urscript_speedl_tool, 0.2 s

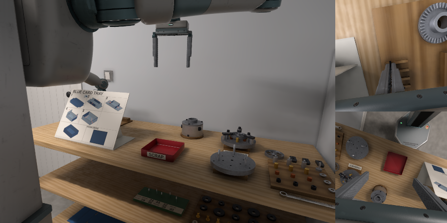R 17 -20 836, 0 100 0, -97 0 26, 128. L -432 357 1263, 0 100 0, 42 0 91, 4. Base. Camera 390, 0 21 98, 100 -1 0

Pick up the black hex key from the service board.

speedl(in_tool([0.000, 0.000, 0.000, 0.00, 0.00, 0.00]), a=5) # right
rq_move(0) # right
speedl(in_tool([0.001, 0.000, -0.032, 0.00, 0.00, 0.00]), a=5) # left
rq_move(254) # left
set_base([0.000, 0.000, 0.00])
